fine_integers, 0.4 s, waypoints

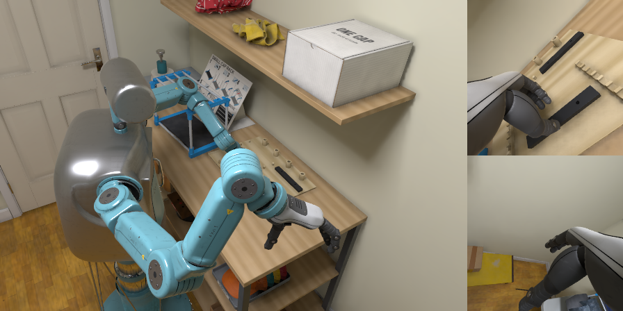R 439 -514 554, 9 -1 -100, 98 -17 9, 96, tips 15 -12 123, 21 106 124, 4 106 125. L 505 282 54, 0 0 -100, -93 -38 0, 34, tips 15 -23 125, 22 -71 126, 4 -72 126. Base. Camera 223 -934 1122, 14 77 -62, 99 -15 4
43863,-51442,55385,23511,19826,898,9600,1503,-1203,12307,2121,10563,12425,404,10632,12533,50541,28160,5364,26050,-17520,-11,3396,1463,-2254,12471,2151,-7124,12594,358,-7176,12565,0,0,0

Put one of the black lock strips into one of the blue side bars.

43880,-51441,55369,23510,19826,899,9600,1500,-1198,12309,2123,10560,12426,403,10630,12534,50398,28099,2218,25940,-17677,-10,3413,1475,-2231,12473,2147,-7128,12592,361,-7181,12562,2,1,0
